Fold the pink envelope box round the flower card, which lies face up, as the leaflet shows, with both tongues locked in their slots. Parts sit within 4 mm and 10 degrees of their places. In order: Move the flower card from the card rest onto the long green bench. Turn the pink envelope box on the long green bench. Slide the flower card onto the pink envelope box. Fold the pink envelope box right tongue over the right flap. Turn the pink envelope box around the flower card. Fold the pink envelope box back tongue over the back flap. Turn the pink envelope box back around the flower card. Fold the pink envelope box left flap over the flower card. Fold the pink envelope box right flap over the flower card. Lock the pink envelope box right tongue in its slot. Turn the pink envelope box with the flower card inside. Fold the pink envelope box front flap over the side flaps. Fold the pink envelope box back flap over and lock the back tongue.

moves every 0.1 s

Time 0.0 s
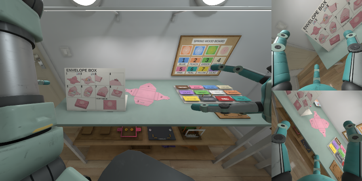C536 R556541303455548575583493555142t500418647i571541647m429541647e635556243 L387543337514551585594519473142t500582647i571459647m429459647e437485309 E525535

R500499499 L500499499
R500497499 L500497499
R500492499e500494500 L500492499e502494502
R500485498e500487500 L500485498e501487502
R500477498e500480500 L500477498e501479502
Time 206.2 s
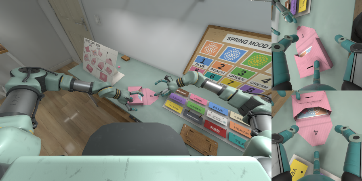C552 R542636354429570512549536579105t500440647i552530647m447530647e621582288 L500636332570570513496522403105t500560647i552470647m448470646e397564311 E500552

hold
R499499499
Lm495499500
R498499499
R495505499 L500500498
R491511499
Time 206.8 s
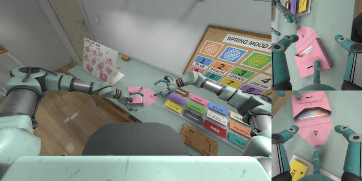C552 R542636354429570512549536579105t500440647i552530647m447530647e621582288 L500636332570570513496522403105t500560647i552470647m448470647e397564311 E500552

R490513499 L499501498
R491509499
R492505499
R493501499
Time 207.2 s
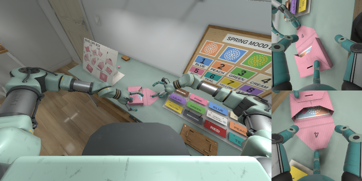C552 R539641354429570512549536579105t500440647i552530647m447530647e618585289 L500636332570570513495523403104t500560647i552470647m448470647e396564311 E500552

R493500499
R493499499
R494499499 L500500499
R496499499500500501500 Lm494499499
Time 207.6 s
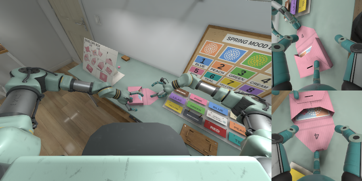C552 R537641355430570512549535579105t500440647i552530647m447531646e618585290 L500636332570570513496523403105t500560647i552470647m448470647e396564311 E500552

R497498499m501500500
R497498499
R497497499m502499500
R498495499
R498493499
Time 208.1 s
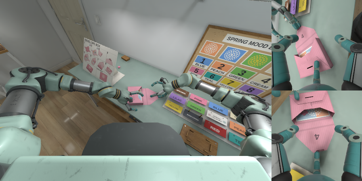C552 R536640354429570512549536579106t500440647i552530647m446532646e618585290 L500636332570570513496523403105t500560647i552470647m448470646e396564311 E500552

R498491499m503497501
R497485498m504497501 Lm495500500
R496478498m504496501
R492470499
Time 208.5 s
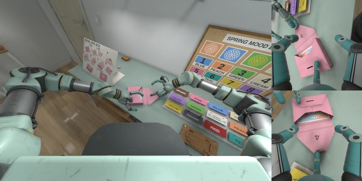C552 R536635354429570512549536579106t500440647i552530647m446533646e618582291 L500636332570570513496523403105t500560647i552470647m447470646e396564311 E500552

R486465499m505495501
R479462499 Lm495499501
R476464498m505495501
R481476498m505494501 L500501498
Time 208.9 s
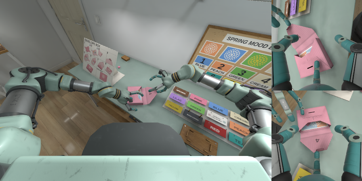C552 R530622354429570512549536579105t500440647i552530647m447531647e618577294 L500636333570570513496523403105t500560647i552470647m447470647e396564311 E500552

R490489499m504495500 Lm496500500
R497497499
hold
Rm500499500
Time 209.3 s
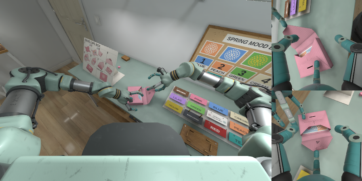C552 R528620354429570512549536579102t500440647i552530647m451527647e617576295 L500636333570570513496523403105t500560647i552470647m448470647e396564311 E500552

R502499499m499500500
R514503499
R528510500m499501500
R532525500m498502500
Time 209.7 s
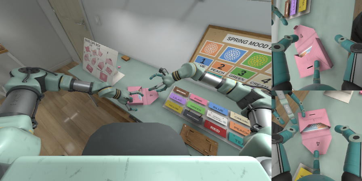C552 R533621354429569512549536579102t500440647i552530647m450528647e620577293 L500636333570570513496523403105t500560647i552470647m448470647e397564311 E500552

R526536500 Lm495499499
R514543499m498502500e497516495
R505540500
R496527499
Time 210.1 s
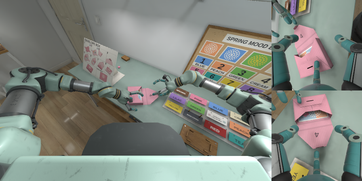C552 R539636354429569512549536579104t500440647i552530647m448530647e620582290 L500636333570570513496523403105t500560647i552470647m447469646e396564311 E500552

R491513499 Lm496500500
hold
hold
Lm496500500
